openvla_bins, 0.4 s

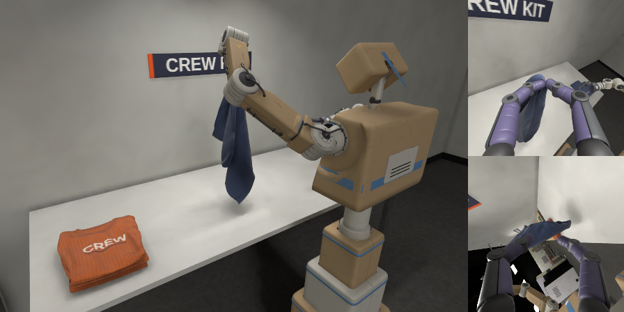R 406 -135 1624, -92 39 -1, 39 92 -6, 39, tips 0 -28 146, 0 27 147. L 19 -386 1282, 17 4 99, 96 -24 -15, 0, tips 0 6 146, 0 -9 145. Base. Camera 1633, 1 -93 -37

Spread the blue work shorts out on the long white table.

129 132 127 107 132 127 78 128 128 128 128 128 128 147 128 131 136 148 169 0 128 128 128 128 128 128 128 128 128
